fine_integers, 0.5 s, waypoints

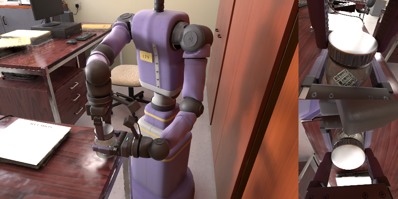R 426 86 91, 0 0 -100, 86 51 0, 55. L 432 74 46, 45 -89 0, -89 -45 0, 64. Camera 724 496 474, -67 -55 -50, -63 77 1
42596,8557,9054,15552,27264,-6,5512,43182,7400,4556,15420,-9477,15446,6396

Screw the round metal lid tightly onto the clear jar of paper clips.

42548,8610,8975,18345,25503,47,4531,43186,7416,4553,15420,-9608,15545,5385
